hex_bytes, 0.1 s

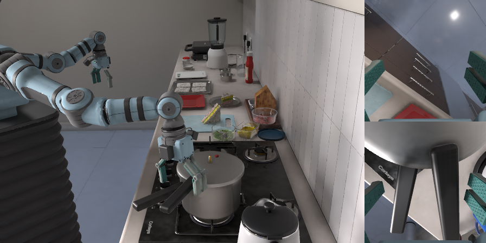R -26 541 860, 8 99 -8, 76 -11 -64, 120. L -410 501 1748, 0 100 0, -66 0 75, 120. Camera 702, -2 38 93, 100 4 0

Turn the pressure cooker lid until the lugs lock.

7FD7F883883E83481C000800800800800800800000
